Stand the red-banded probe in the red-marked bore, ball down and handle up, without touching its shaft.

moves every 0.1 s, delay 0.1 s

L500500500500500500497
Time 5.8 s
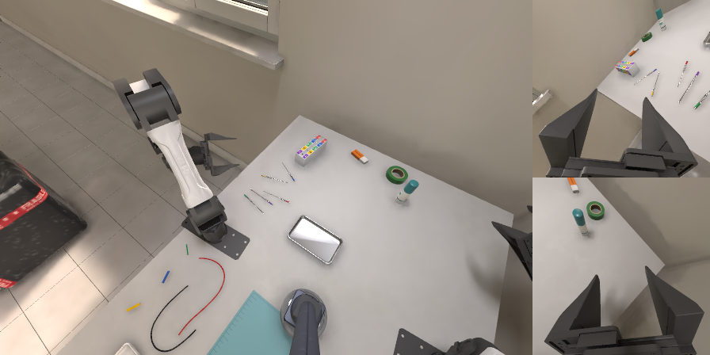C554 R635618310507578562589467532075 L482631376593515533517564425075

L503501495503505504500
L507503488507512510496
L512506480513522518500
L518508475521532526497
L520508473527539530500
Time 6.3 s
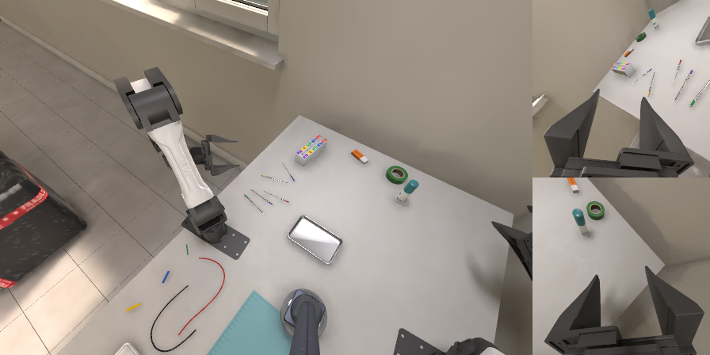C554 R635618310507578562589467532075 L485632373595521522502568426065

L518510475530542531497
L515511477530543530500
L513511479530543529496
L512511481529544528500
L511510483530545526497
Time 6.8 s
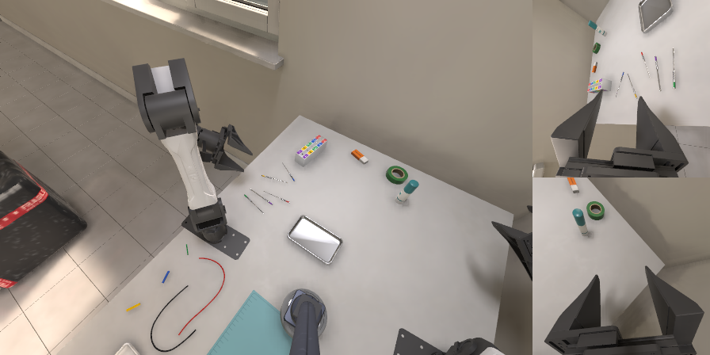C554 R635618310507578562589467532075 L493633364586548486450578462058

L510510486530546525500
L510510488529547523497
L510510491529547522500
L510509494529548521496
L510510496528549520500
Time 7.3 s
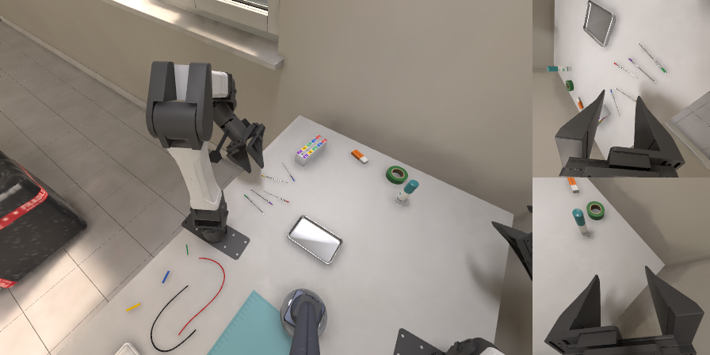C554 R635618310507578562589467532075 L499635357560571463428568512048

L511512497527549519497
L512512499526550518500
L513512500525550517497
L514511501525550517500
L515510502525551517497
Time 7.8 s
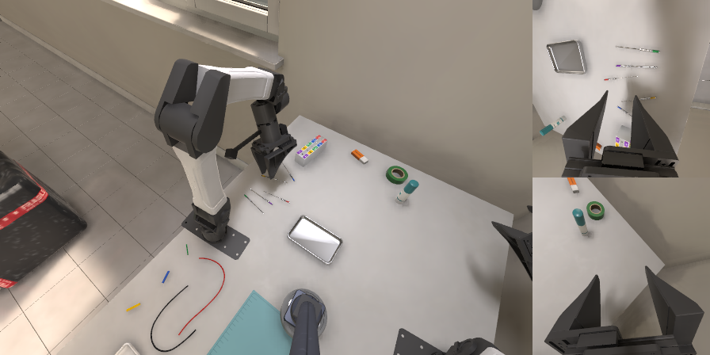C554 R635618310507578562589467532075 L505638352520589459442544568042

L516511501524550517500
L516512502523550518496
L517511502523550518500
L519510503522549518497
L521510502522548518500
